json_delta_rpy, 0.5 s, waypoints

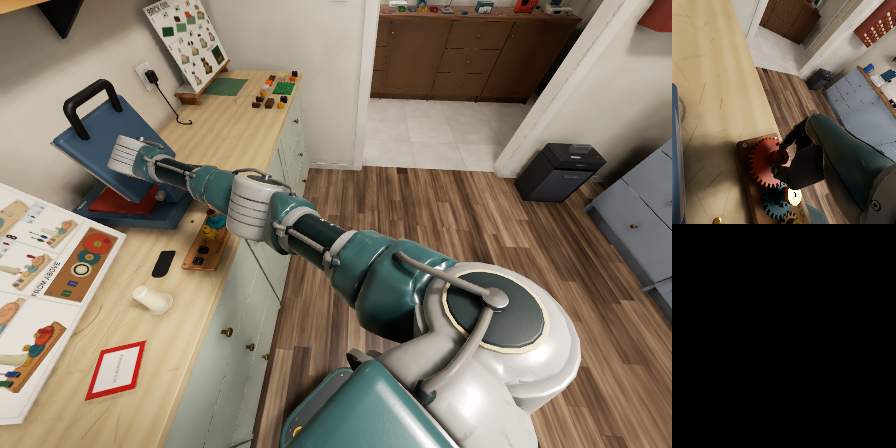R 699 -110 68, 0 0 -100, -3 -100 0, 11, tips 16 29 124, 17 66 125, 7 45 63, -10 42 56, -22 41 51. Base. Camera 111 -50 573, 45 -40 -80, -66 -75 0

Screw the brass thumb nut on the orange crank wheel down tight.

{"arm": {"position": {"x": -0.6, "y": -1.5, "z": 0.4}, "rotation": {"roll": -0.2, "pitch": -0.5, "yaw": 33.0}, "grip": 0.16, "thumb": {"thumb_x": -0.1, "thumb_y": -4.6, "thumb_z": 0.0}, "index": {"index_x": 0.0, "index_y": 1.0, "index_z": 0.0}, "middle": {"middle_x": 0.0, "middle_y": -1.0, "middle_z": 4.0}, "ring": {"ring_x": 0.0, "ring_y": 0.0, "ring_z": 3.0}, "little": {"little_x": 0.0, "little_y": 0.0, "little_z": 2.0}}, "base": {"forward": -0.1, "left": 0.1, "turn_left": 0.0}}
